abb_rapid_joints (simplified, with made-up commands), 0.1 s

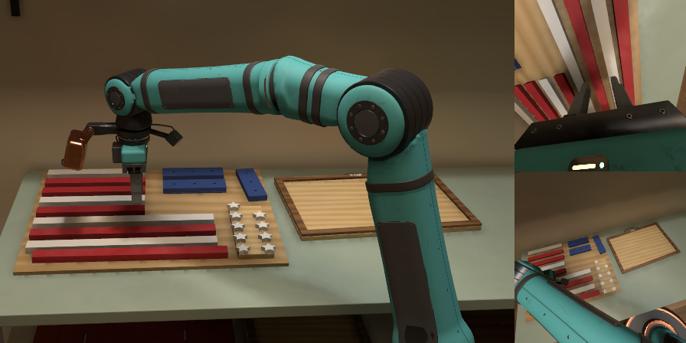R joints -64 14 91 -1 76 -41, 377 653 124, 1 -2 -100, -96 -27 0, 38. Camera -910 201 823, 89 14 -43, 17 -98 5
MoveAbsJ [-64.4,13.7,91.1,-1.0,76.1,-41.2], v10, fine, tool0;
g_MoveTo 38.1;

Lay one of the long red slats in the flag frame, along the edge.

MoveAbsJ [-64.8,17.5,90.9,-1.0,72.6,-42.0], v300, fine, tool0;
